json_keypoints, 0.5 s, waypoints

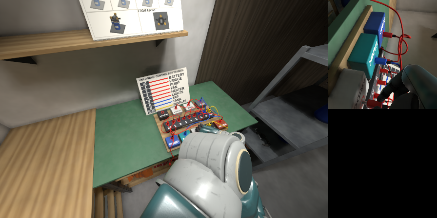R 133 -505 893, 59 -58 -56, 74 67 9, 0, tips 15 37 124, 16 59 126, 7 46 63, -10 43 56, -22 42 51. Base. Head -54 49. Camera 95 -67 1521, 39 -53 -76, -80 -59 0
{"arm": {"points": [61.6, -435.3, 960.2, 125.4, -511.3, 892.0, 140.4, -497.7, 893.9], "thumb": [15.4, 36.7, 123.7], "index": [15.9, 58.6, 125.5], "middle": [6.9, 45.5, 62.7], "ring": [-10.1, 43.4, 55.7], "little": [-21.9, 41.8, 50.9]}, "base": [0.0, 0.0, 0.000], "head": [-0.935, 0.856]}

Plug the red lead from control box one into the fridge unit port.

{"arm": {"points": [61.5, -435.6, 957.1, 125.3, -511.4, 888.8, 140.1, -498.1, 890.7], "thumb": [18.9, 52.9, 117.6], "index": [18.8, 40.7, 117.6], "middle": [6.9, 45.6, 62.9], "ring": [-10.3, 43.7, 55.4], "little": [-21.1, 40.8, 51.9]}, "base": [-0.2, -0.2, 0.000]}
